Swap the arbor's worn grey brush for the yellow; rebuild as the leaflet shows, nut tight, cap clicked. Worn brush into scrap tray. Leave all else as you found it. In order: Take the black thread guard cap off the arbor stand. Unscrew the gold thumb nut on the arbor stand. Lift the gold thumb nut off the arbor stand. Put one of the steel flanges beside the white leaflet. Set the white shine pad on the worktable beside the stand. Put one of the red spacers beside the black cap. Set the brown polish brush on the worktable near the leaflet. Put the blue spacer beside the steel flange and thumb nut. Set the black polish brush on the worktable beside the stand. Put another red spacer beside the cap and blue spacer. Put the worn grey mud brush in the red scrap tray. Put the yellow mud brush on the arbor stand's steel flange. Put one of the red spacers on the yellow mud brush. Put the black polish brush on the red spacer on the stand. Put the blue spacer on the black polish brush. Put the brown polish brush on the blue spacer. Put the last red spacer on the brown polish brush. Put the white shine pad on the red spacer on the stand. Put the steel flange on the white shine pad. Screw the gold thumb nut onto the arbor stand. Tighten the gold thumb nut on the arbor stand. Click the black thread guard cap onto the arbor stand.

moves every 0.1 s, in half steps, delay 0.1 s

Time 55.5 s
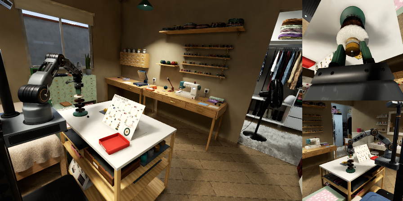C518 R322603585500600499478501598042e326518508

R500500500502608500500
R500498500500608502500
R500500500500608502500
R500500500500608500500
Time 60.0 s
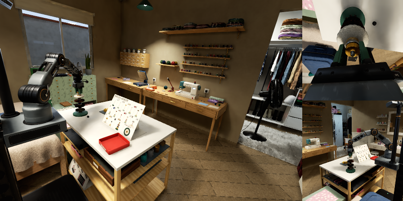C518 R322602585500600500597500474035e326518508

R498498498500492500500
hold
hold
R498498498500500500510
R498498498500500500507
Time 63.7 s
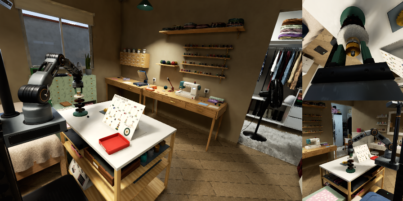C518 R322602585500600500594500535042e326518508

hold
hold
R500498500500500500460
R500498500500500500460
R500500500500500500460
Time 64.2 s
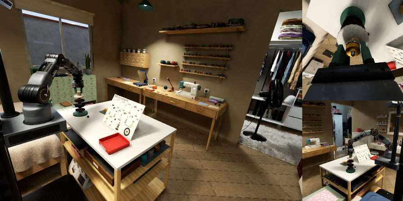C518 R322602585500600500597500526042e326518508

hold
R500500498500500500490
R500500498500498500490
R500500498500474500490
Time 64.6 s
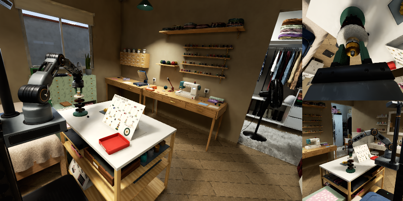C518 R322602585500600500597500526035e326518508

R500500498500430500500
R500500500500402500500
R500500500500392500500
R500500500500392500500
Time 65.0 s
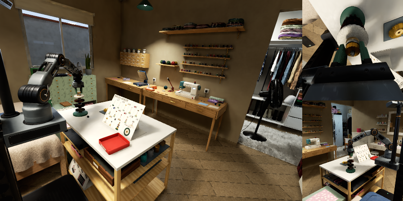C518 R322602585500600500568500573035e326518508

R500500500500392500500
R500500500500392500500
R500500500500392500500
R500500500500392500500
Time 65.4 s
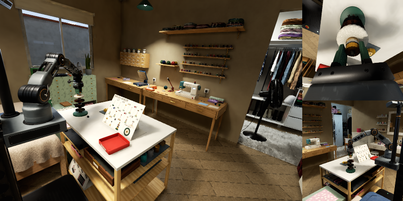C518 R322602585500600500491500600035e326518508

R500500500500392500500
R500500500500392498500
R500500500500392498500
R500500500500392500500
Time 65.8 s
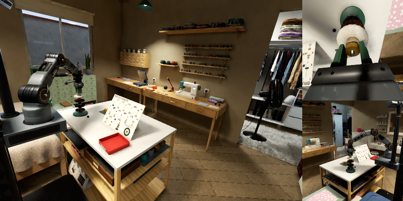C518 R322602585500600500420500561035e326518508

R500500500500392500500
R500500500500392500500
R500500500500392500500
R498500500500392498500
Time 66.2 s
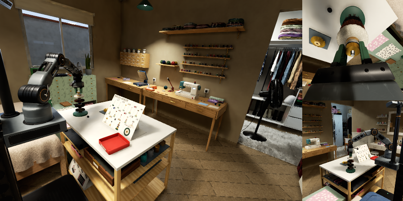C518 R322602585500600500402500481035e326518508

R498500500500392498500
R498500500500392498500
R498500500500390498500
R498500500500392500500
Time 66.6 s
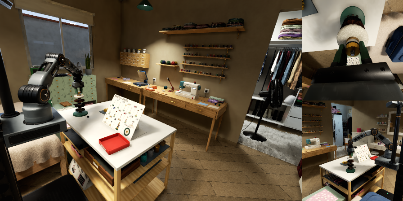C518 R322602585500600500448500415035e326518508

R498500500500392500500
R498500500500392500500
R498500500500392500500
R498500500500392500500
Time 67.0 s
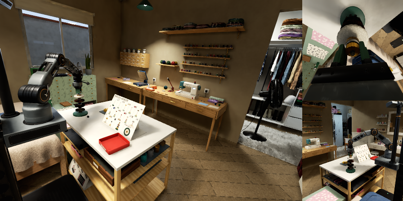C518 R322602585500600500528500404035e326518508

R498500500500392500500
R498500500500392500500
R498500500500390500500
R498500500500416500500
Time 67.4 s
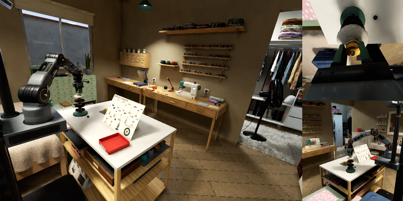C518 R322602585500600500590500457035e326518508

R498500498500462500500
hold
hold
R498500498500500500510
R498500498500500500507
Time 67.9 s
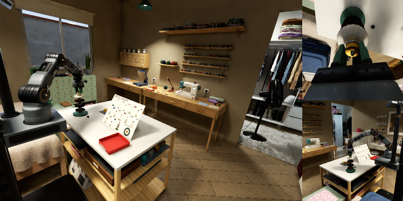C518 R322602585500600500599500483035e326518508

hold
R500500500
R502500500500508500500
R502500500500548500500
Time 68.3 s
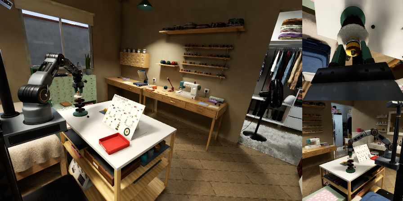C518 R322602585500600500599500483042e326518508

R500500500502588500500
R500500500502604500500
R500500500500608500500
R500500500500608500500
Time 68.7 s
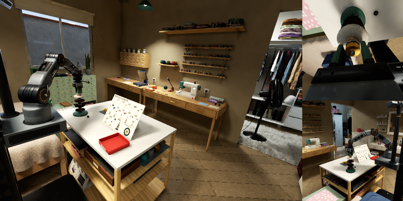C518 R322602585500600500568500426042e326517508

R500500500500608500500
R500500500500608502500
R500500500500608502500
R500500500500608500500
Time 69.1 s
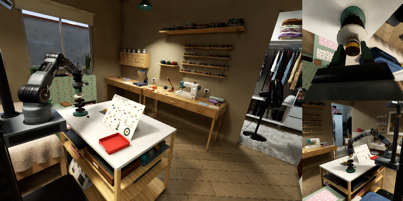C518 R322602585500600500490500400042e326518508

R500500500500608500500
R500500500500608500500
R500500500500608500500
R500498500500608502500
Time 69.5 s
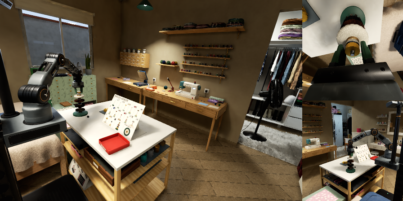C518 R322602585500600500420500441042e326518508

R500498500500608502500
R502500500500608500500
R500500498500608500500
R500500500500608500500
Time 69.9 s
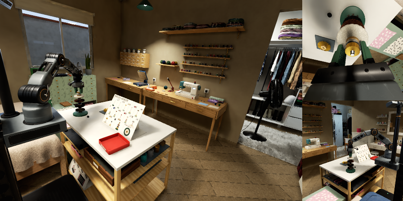C518 R322602585500600500402500520042e326518508

R500500500500608500500
R500500500500608500500
R500500500502608500500
R500500500502608500500
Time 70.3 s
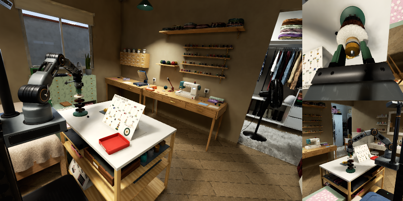C518 R322602585500600500449500586042e326518508

R500500500500608502500
R500500500500608502500
R500500500500608500500
R500498498500608500500
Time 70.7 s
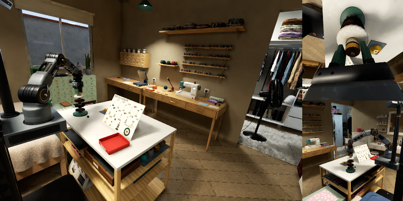C518 R322602585500600500530500596042e326518508

R500498500500608500500
R502500500500608500500
R500502500500600500500
R500500500500562500500
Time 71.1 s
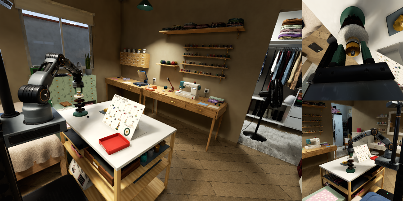C518 R322602585500600499590500543042e326518508

hold
hold
R500500500502500500460
R500500500502500500460
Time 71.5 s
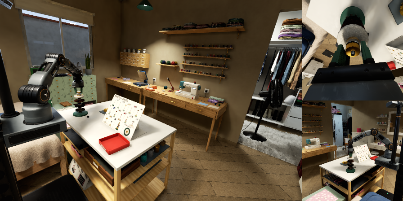C518 R322602585500600500597500526042e326518508

R500500498500500500460
hold
R500500500500500500462
hold
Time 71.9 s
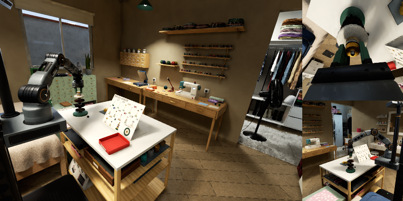C518 R322602585500600500597500526036e326517508

R500500500500492500500
R500500500500454500500
R500498500500416500500
R500498500500400500500
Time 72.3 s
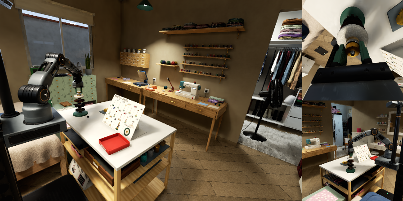C518 R322602585500600500587500549035e326517508

R500498500500398500500
R498498500500396498500
R498498500500396498500
R498498500500398500500
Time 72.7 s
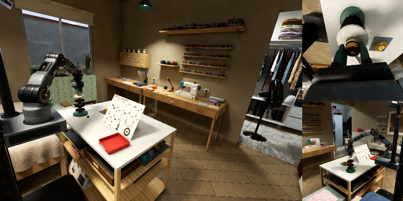C518 R322602585500600500527500596035e326517508

R500498500500396500500
R500498500500396500500
R500498500500396500500
R498498500500396498500
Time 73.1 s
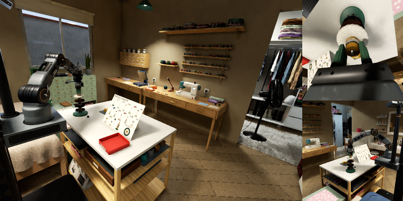C518 R322602585500600500450500586035e326518508

R498498500500396498500
R498498500500396500500
R500498500500398500500
R500498500500398498500
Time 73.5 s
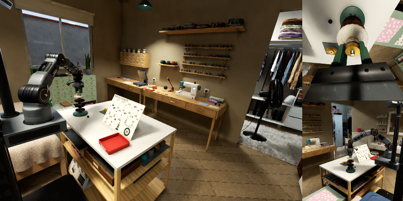C518 R322602585500600500403500524035e326517508

R500498500500396498500
R498498500500396498500
R498498500500396498500
R500498500500396498500
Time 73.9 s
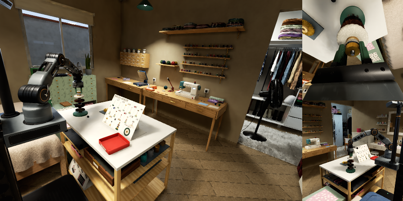C518 R322602585500600500415499447035e326518508

R500498500500396498500
R500496500500398498500
R500496500500396500500
R500496500502396500500
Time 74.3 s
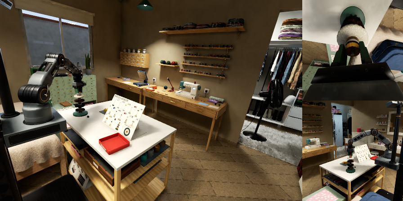C518 R322602585500600499479499402035e326518508

R500496500502398500500
R498496500500396500500
R498496500500396500500
R500496500500398500500
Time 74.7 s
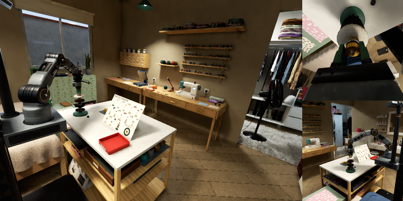C518 R322602585500600499555500417035e326518508

R500498500500404500500
R500500500500440500500
hold
hold
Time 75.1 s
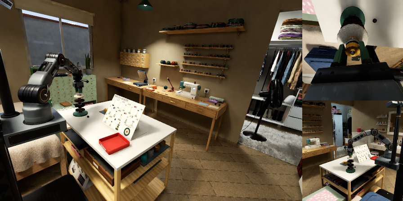C518 R322601585500600499591500459035e326518508

hold
R500494500
R500490500
hold
hold
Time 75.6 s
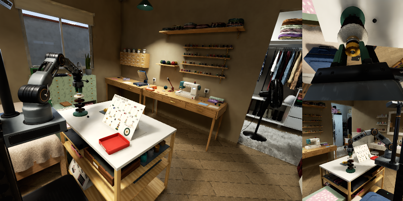C518 R322600585500600500591500459035e326517507

hold
R500472498
R500448498
R500460498
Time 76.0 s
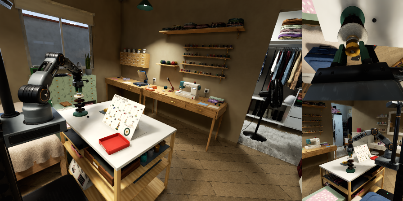C518 R322598585500600499591500459035e326516507

R500488500
hold
hold
R532496502502506500500
